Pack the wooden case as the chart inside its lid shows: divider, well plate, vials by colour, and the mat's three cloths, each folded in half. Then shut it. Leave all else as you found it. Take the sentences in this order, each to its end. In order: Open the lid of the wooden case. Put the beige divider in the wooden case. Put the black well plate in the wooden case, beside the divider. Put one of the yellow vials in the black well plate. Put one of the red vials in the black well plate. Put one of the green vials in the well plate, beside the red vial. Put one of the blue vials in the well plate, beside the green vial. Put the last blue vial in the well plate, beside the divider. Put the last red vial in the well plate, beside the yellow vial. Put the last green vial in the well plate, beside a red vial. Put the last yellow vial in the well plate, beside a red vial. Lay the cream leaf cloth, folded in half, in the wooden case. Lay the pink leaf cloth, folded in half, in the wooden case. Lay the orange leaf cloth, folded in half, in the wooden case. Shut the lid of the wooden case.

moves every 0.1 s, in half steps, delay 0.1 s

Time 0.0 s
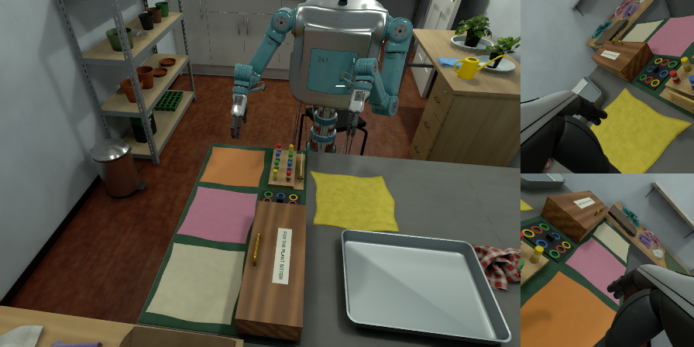C541 R485688540500600500474500403096t515488623i521606624m504606625e492673628 L595675527500600500526500597096t515512623i521394624m504394625e643680577

hold
B500498500
B500492501
B500484502
B500476504
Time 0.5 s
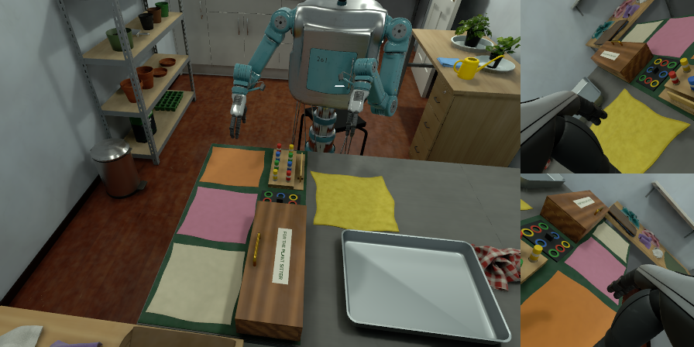C541 R483688541500600500474500403096t515488623i521606624m504606625e490673628 L593675528500600500526500597096t515512623i521394624m504394625e642680577

B500469505
B500462506
B500455506
B499449507
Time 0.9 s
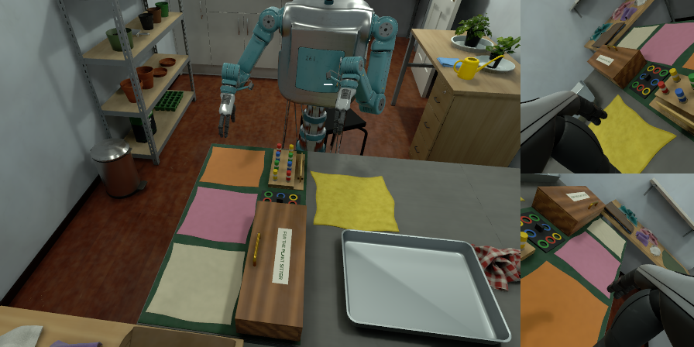C541 R470688543500600500476500403096t515488623i521606624m504606625e478673630 L580675532500600500524500597096t515512623i521394624m504394625e630680581

B499445508
B500441509
B500437509
B500433510
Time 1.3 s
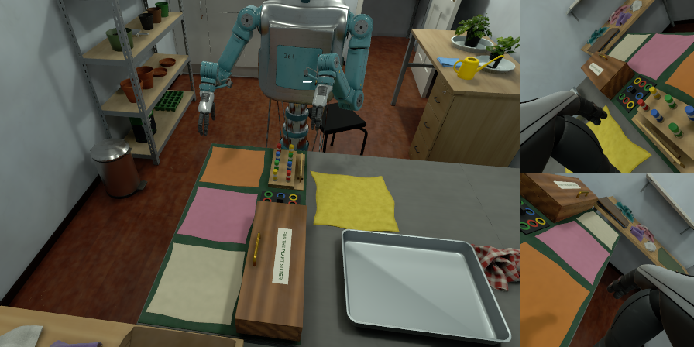C541 R448688546500600500478500402096t515488623i521606624m504606625e454673633 L558675538500600500522500598096t515512623i521394624m504394625e608680588

B500431510
B500431510
B500431510
B500431510
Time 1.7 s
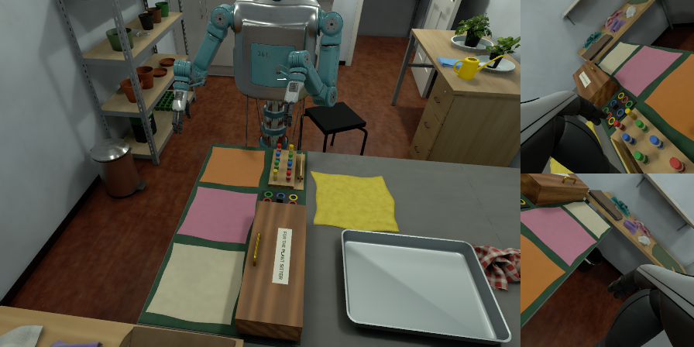C541 R421688550500600500481500402096t515488623i521606624m504606625e425673637 L531675545500600500519500598096t515512623i521394624m504394625e580680597

B500433510
B500435510
B500439509
B500443508
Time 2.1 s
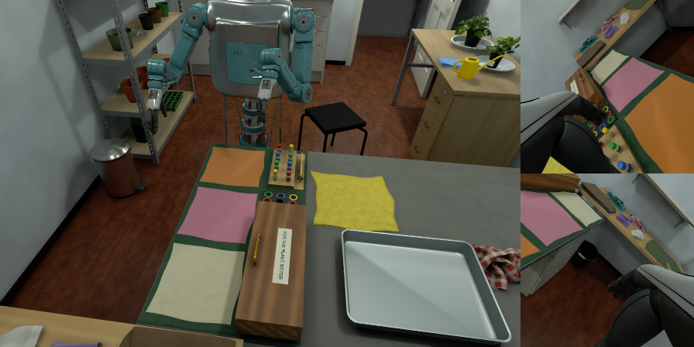C541 R394688552500600500484500401096t515488623i521606624m504606625e396673639 L505675551500600500516500599096t515512623i521394624m504394625e551680604

B500448508
B500453507
B500459506
B500466505
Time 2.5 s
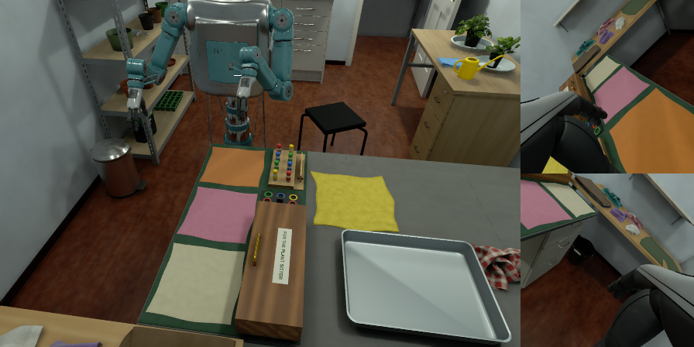C541 R374688553500600500487500401096t515488623i521606624m504606625e373673641 L485675554500600500513500599096t515512623i521394624m504394625e529680609

B500473504
B500481503
B500489502
hold
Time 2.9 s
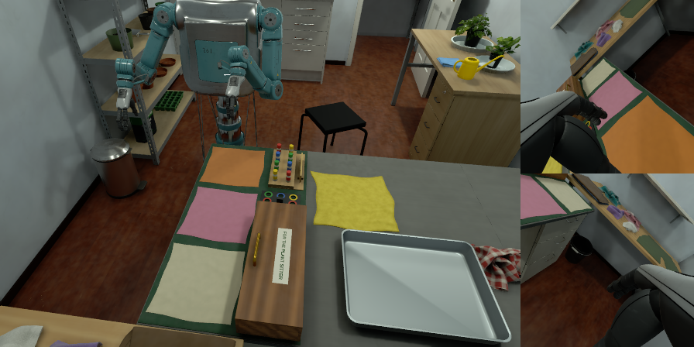C541 R365688554500600500488500401096t515488623i521606624m504606625e361673641 L476675556500600500512500599096t515512623i521394624m504394625e517680611

hold
hold
hold
hold
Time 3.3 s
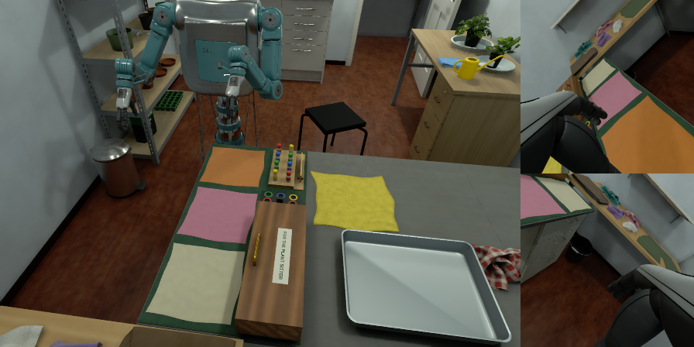C541 R365688554500600500488500401096t515488623i521606624m504606625e360673641 L476675556500600500512500599096t515512623i521394624m504394625e517680611

hold
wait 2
B500498504
B500494510
B500490517
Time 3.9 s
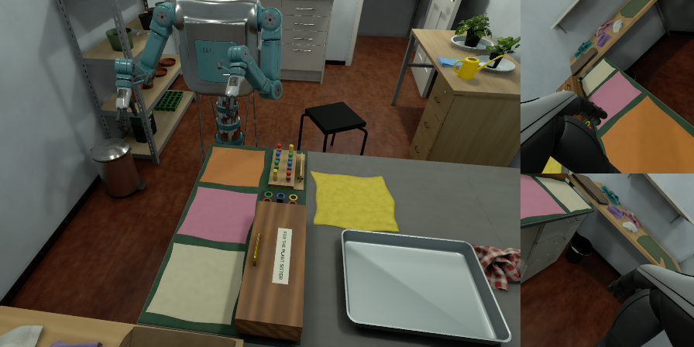C541 R365688553500600500488500401096t515488623i521606624m504606625e359673641 L476675556500600500512500599096t515512623i521394624m504394625e517680612

B500486524
B500482530
B501478536
B501475542
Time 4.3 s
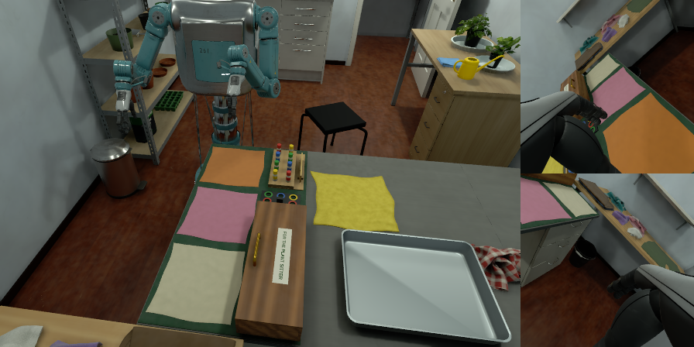C541 R367688548500600500495500400096t515488623i521606624m504606625e355673634 L477675558500600500505500600096t515512623i521394624m504394625e514680617

B501472548
B501469553
B501466558
B502463563
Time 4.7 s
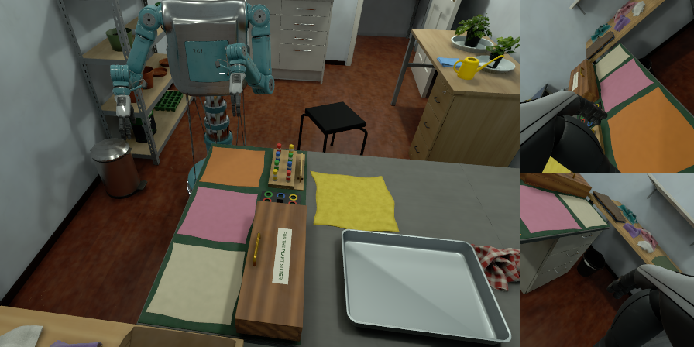C541 R371688536500600500510500400096t515488623i521606624m504606625e347673620 L479675563500600500490500600096t515512623i521394624m504394625e507680626

B502461567
B502459571
B503457574
B503455577
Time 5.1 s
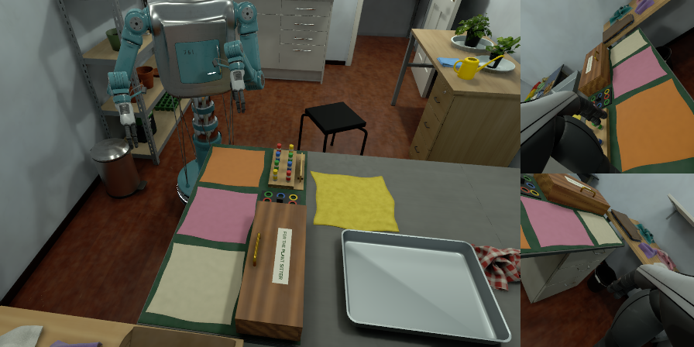C541 R381688522500600500530500405096t515488623i521606624m504606625e340673599 L480675570500600500470500595096t515512623i521394624m504394625e495680637

B503453579
B503452581
B503452582
B503452583
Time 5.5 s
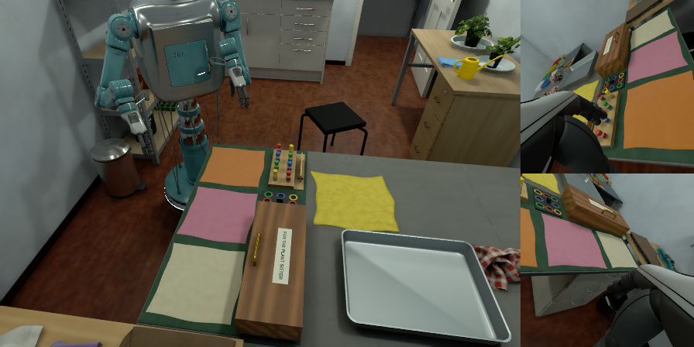C541 R395688507500600500552500415096t515488623i521606624m504606625e337673572 L480675578500600500448500585096t515512623i521394624m504394625e478680647

B503452583
B503452582
B503452581
B503453580
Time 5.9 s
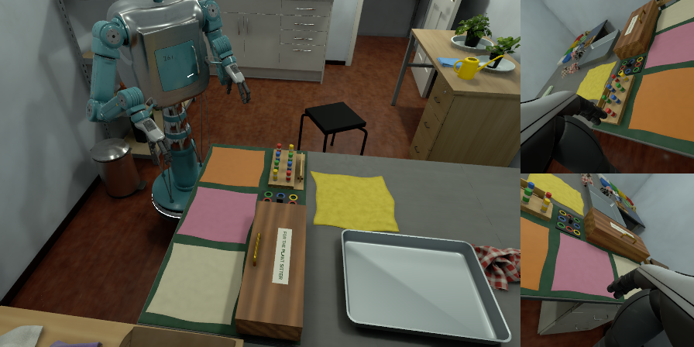C541 R414688496500600500572500431096t515488623i521606624m504606625e341673544 L478675586500600500428500569096t515512623i521394624m504394625e458680652

B503454578
B503456575
B503458572
B502460569
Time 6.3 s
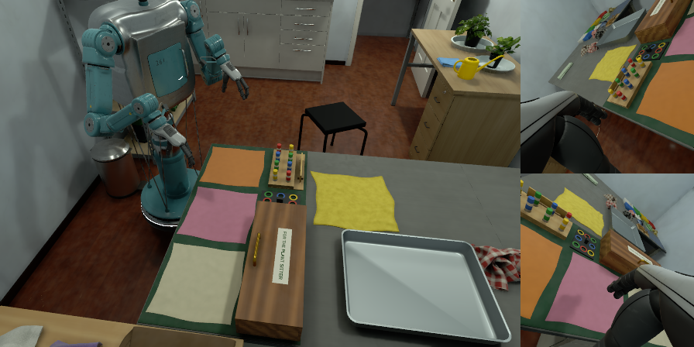C541 R433688490500600500587500450096t515488623i521606624m504606625e351673519 L474675593500600500413500550096t515512623i521394624m504394625e439680653

B502463565
B501465560
B501468554
B501471549
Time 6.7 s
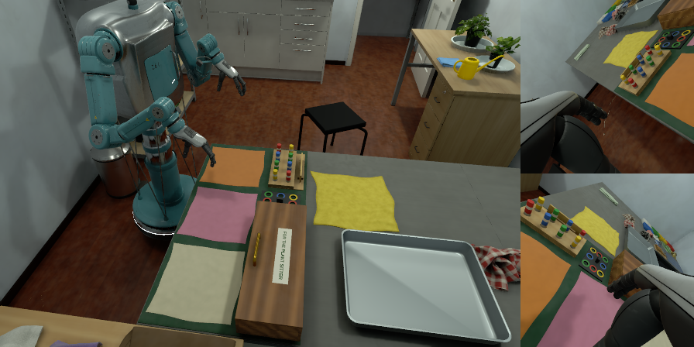C541 R451688489500600500595500469096t515488623i521606624m504606625e364673501 L470675598500600500405500531096t515512623i521394624m504394625e423680649

B501474544
B501477539
B500481533
B500485526
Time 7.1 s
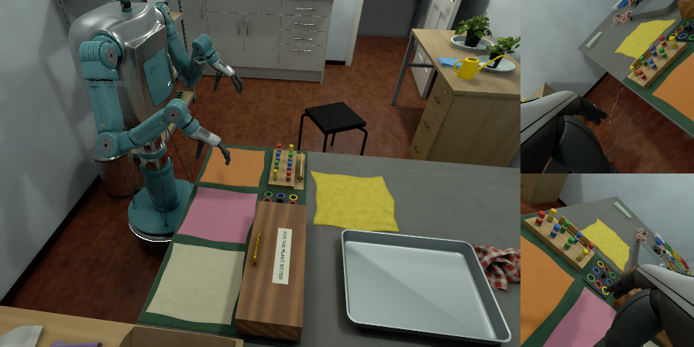C541 R462688490500600500598500482096t515488623i521606624m504606625e375673490 L466675601500600500402500518096t515512623i521394624m504394625e413680645

B500489519
B500493512
B500496506
B500496502
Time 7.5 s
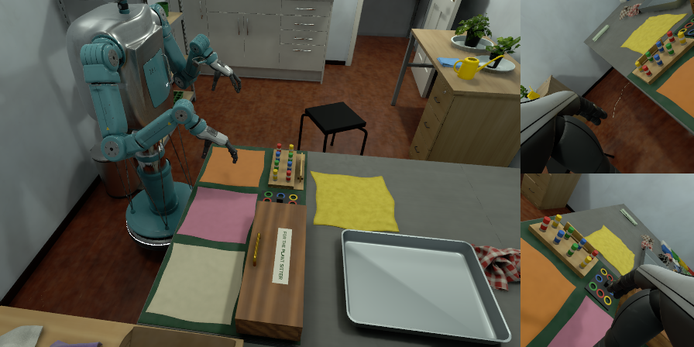C541 R468688491500600500599500488096t515488623i521606624m504606625e380673486 L464675602500600500401500511096t515512623i521394624m504394625e409680643

B501491500
B502483499
B504474500
B505466500
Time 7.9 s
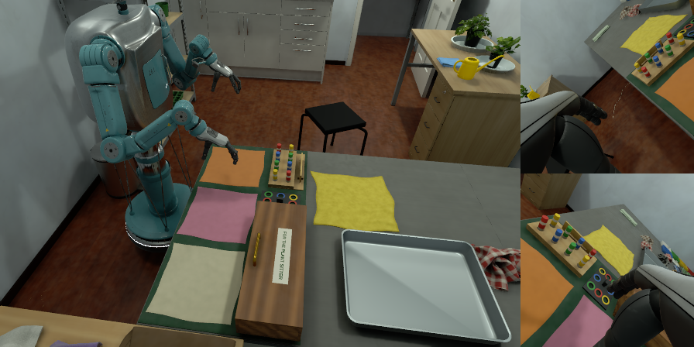C541 R468688488500600500599500489096t515488623i521606624m504606625e380673482 L464675599500600500401500511096t515512623i521394624m504394625e409680639

B506459500
B506453500
B507447500
B508442500
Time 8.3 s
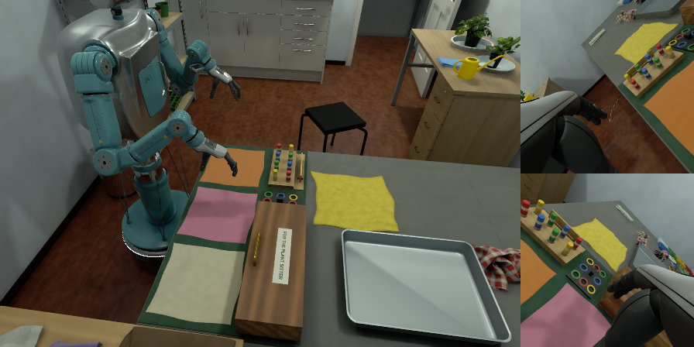C541 R468688470500600500599500489096t515488623i521606624m504606625e381673464 L465675581500600500401500511096t515512623i521394624m504394625e409680621

B508439500
B508436500
B509433500
B509431500
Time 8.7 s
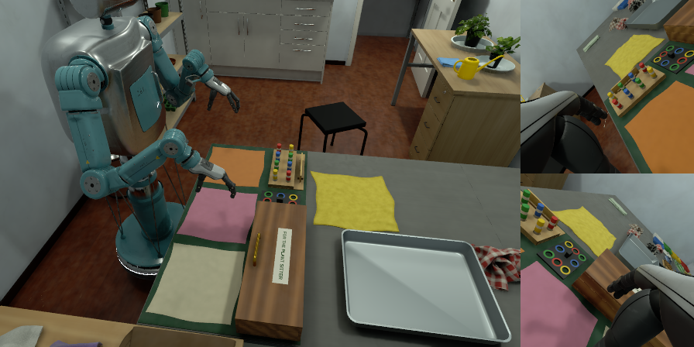C541 R469688443500600500599500489096t515488623i521606624m504606625e381673437 L465675554500600500401500511096t515512623i521394624m504394625e409680594

B509432500
B509433500
B509435500
B509437500
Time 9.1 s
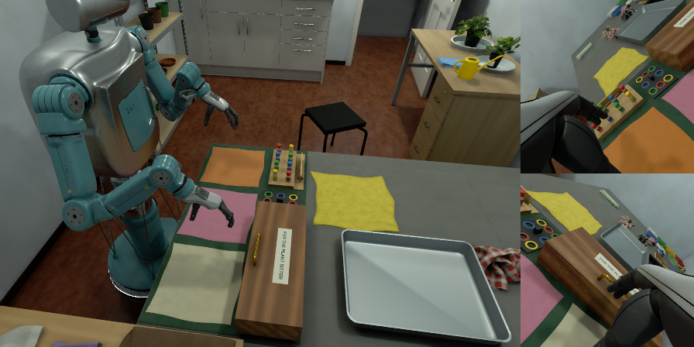C541 R469688412500600500599500489096t515488623i521606624m504606625e382673406 L466675523500600500401500511096t515512623i521394624m504394625e410680563

B508441500
B507446500
B506451500
B506457500
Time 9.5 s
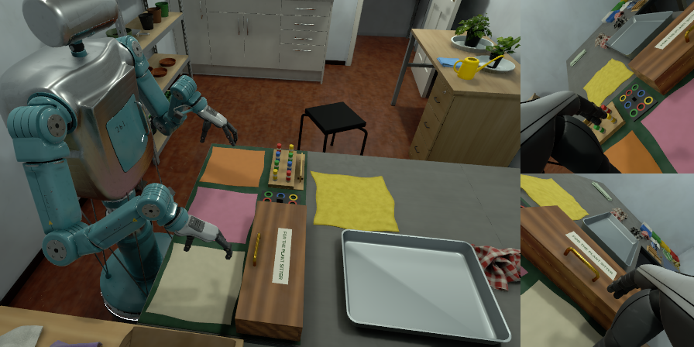C541 R470688385500600500599500489096t515488623i521606624m504606625e383673379 L466675496500600500401500511096t515512623i521394624m504394625e411680537

B505464500
B504472500
B503480501
B502488500
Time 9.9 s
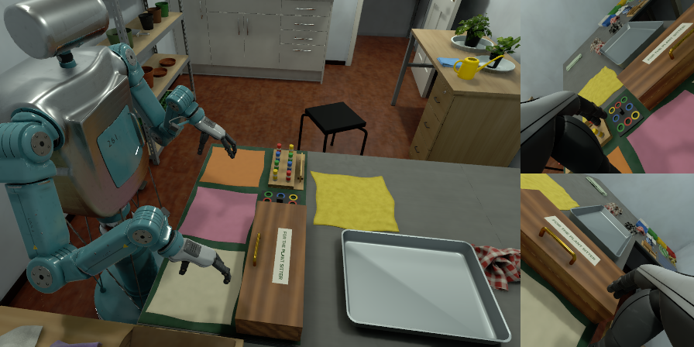C541 R470688368500600500599500489096t515488623i521606624m504606625e383673363 L467675479500600500401500511096t515512623i521394624m504394625e411680520

hold
hold
R500498504 L500500502m500501500
R510492515500500496500t500506501i500494501m500494500 L503498494499502494500t500494501i500506501m500506500
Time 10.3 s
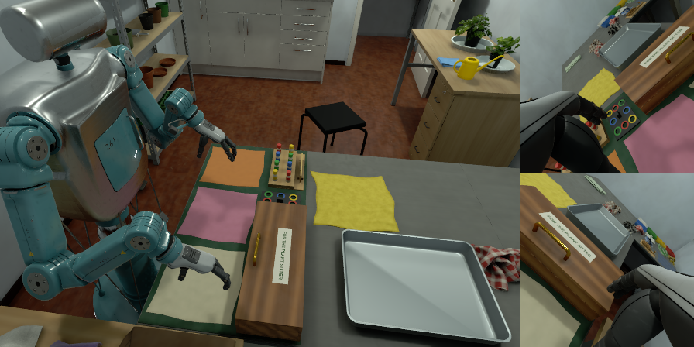C541 R470688366500600500599500489096t515488623i521606624m504606625e383673360 L467675476500600500401500511096t515512623i521394624m504394625e411680517

R522486530499500492500t500511501i500489501m500488500 L508494485498504486500t500489501i500511501m500512500
R533480545499500488500t500511501i500488501m500488500 L514490480498504478500t500488501i500512501m500512500
R541474556498500486500t500512500i500488500m500488500 L515488476495506474500t500487500i500512500m500512500e499500524
R543472560498500484500t500512500i500489500m500488500 L517490474495506472500t500496500i500502500m500501500e507496540
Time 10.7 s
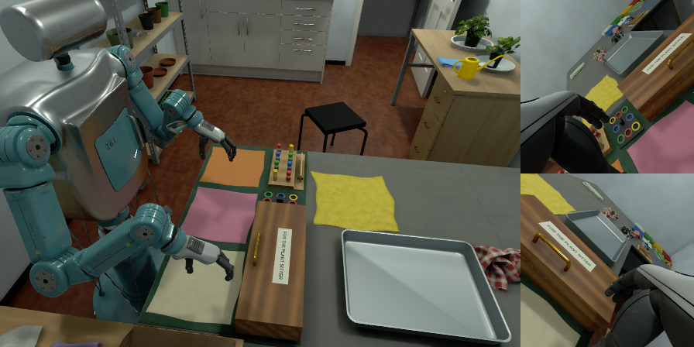C541 R475685371505600500599495489082t515498624i521595626m504596625e387674363 L469674474509600499401509513082t515502624i521405626m504405625e410680518

R543472562498500484500t500512500i500489500m500488500 L517490474495506472500t500483500i500511500m500506500e511492543
R541472562498500484500t500512500i500489500m500488500 L517490474495508472500t500497500i500503500e504496532
R541472560498500484500t500511500i500489500m500488500 L517490474493508475500t500489500i500506500e492500521
R543474560498500484500t500510500i500490500m500489500 L517490476493508475500t500504500i500498500e488502515
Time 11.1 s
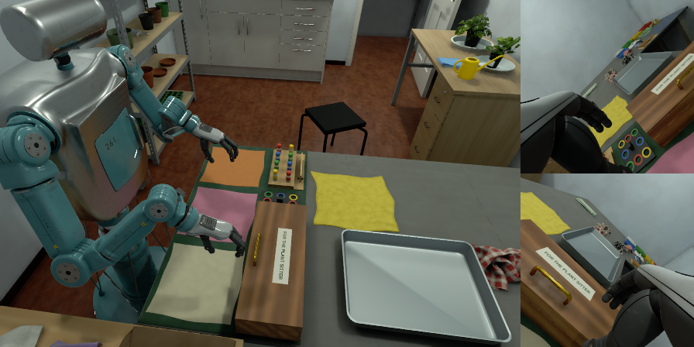C541 R484679384516599498598484489054t515512624i521581626m504581625e395675370 L474671468529596495406529517060t515489625i521415626m504412625e412679525

R543472560498500484500t500508500i500494500m500495500 L517490476493506473500e488502515
R543472560498500484500t500503500i500497500m500497500 L517492476493506473500
R541474558498502484500t500499500i500498500e533492526 L517492476493506475500
R533480547499500488500t500503499i500496499m500497499e529488507 L512492481494506479500
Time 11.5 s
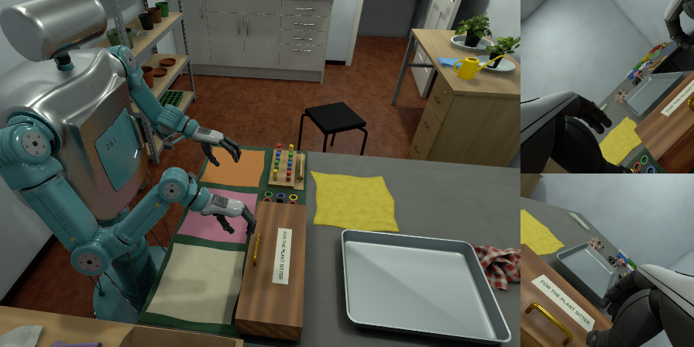C541 R494673397527596497596473489034t515522625i521571626m504571625e402675378 L478669463546588489414547520063t515492625i521414626m504414625e410679528

R522486532499500490500t500502500i500499500m500499500e520490502 L508496485496504484500
R510492517i500501500
Rm500501500
hold
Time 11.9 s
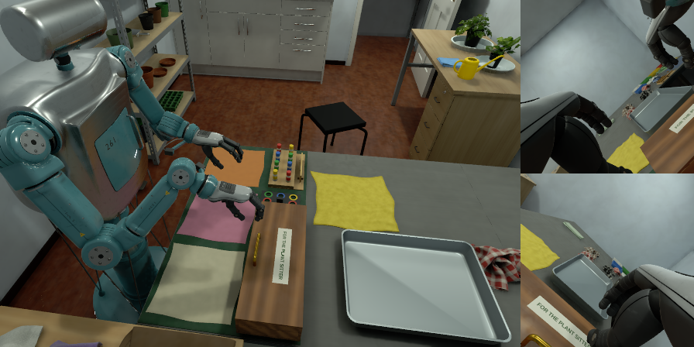C541 R499670404534594495593466488031t515524624i521569625m504570625e407674380 L480668459555582485421557521064t515492625i521414626m504414625e408679529

hold
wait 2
R502502498
R502502496
R500500498
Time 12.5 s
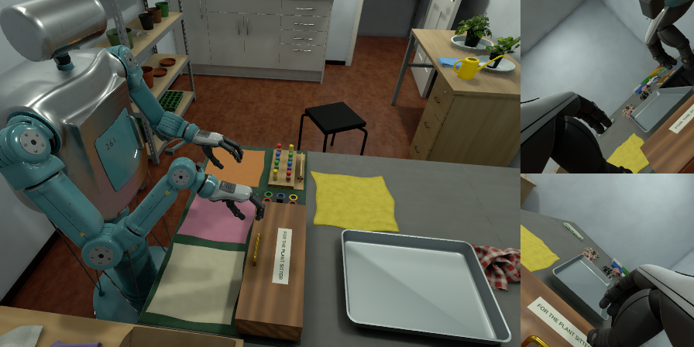C541 R499670404534594496593466489032t515524625i521570625m504570625e407674380 L480668459555582485421557521064t515492625i521414626m504414625e408679530

hold
hold
R500502500
R500512500e499514508 L500510498e480518484
R500528500e498534518 L502526498e460542466
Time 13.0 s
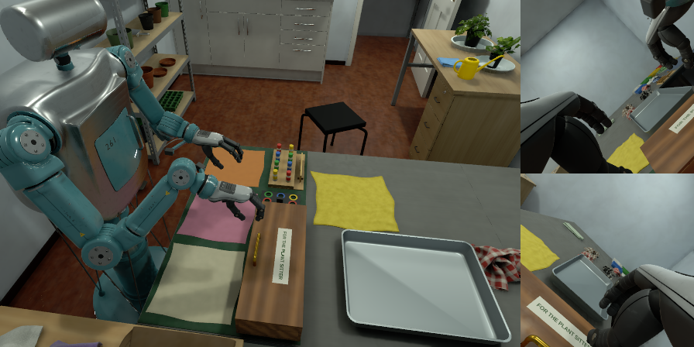C541 R499670404534594496593466489032t515524625i521570625m504570625e407674380 L480668459555582485421557521064t515492625i521414626m504414625e408679530

R502544500e499550524 L502544500e451558459
R502552500e497556523 L502552502500500500500e449560461
R500552500500500502500e496556521 L500552502e456556465
R500548500e498552518 L500548500e464550468
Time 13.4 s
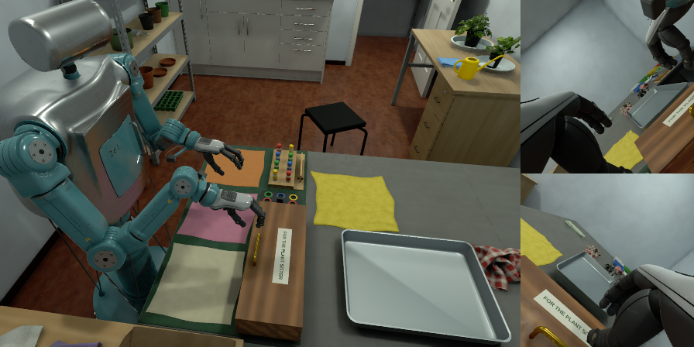C541 R499679404534594496593466489032t515524625i521570625m504570625e406683384 L481676459555582485421557521064t515492625i521414626m504414625e399690522

R500542500500500500500e500550516 L500544500e468546469
R500540500e500550518 L500540500e468544467
R500530500e504548520 L498530500e474542463
R498514500500500498500e508536519 Le478532462
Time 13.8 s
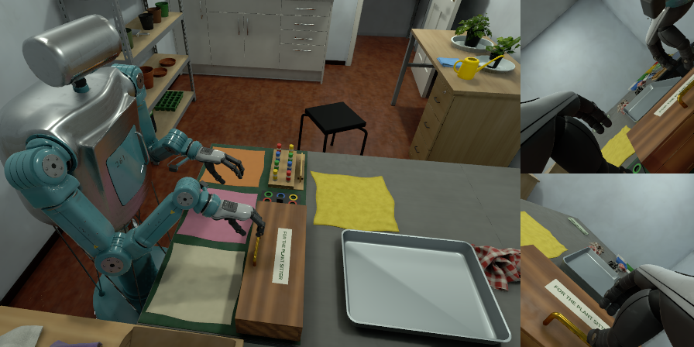C541 R499688404533594496594467489032t515524625i521570625m504570625e405694388 L481686459555582485421557521064t515492625i521414626m504414625e392700515

Re505516511
hold
R500500500
hold
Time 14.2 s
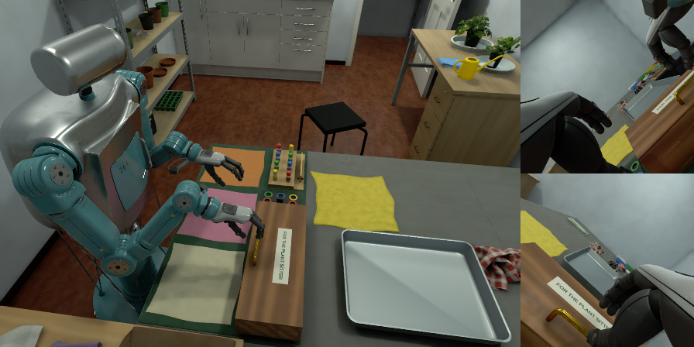C541 R499690404534594496593466489032t515524625i521570625m504570625e407698390 L480687459555582485421557521064t515492625i521414626m504414625e389704510

hold
R502508500
R506518499e496500486
R512530499e495500472
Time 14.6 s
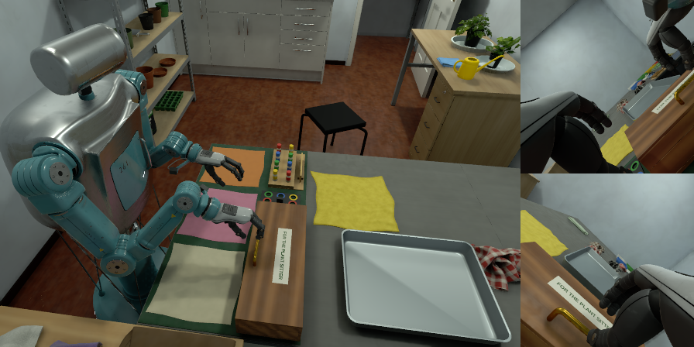C541 R499691404534594496593466489032t515524625i521570625m504570625e406698390 L480687459555582485421557521064t515492625i521414626m504414625e389704510

R514538496e494498464
R514542496e496496462
R514542496e498494464
R514536498e501492470
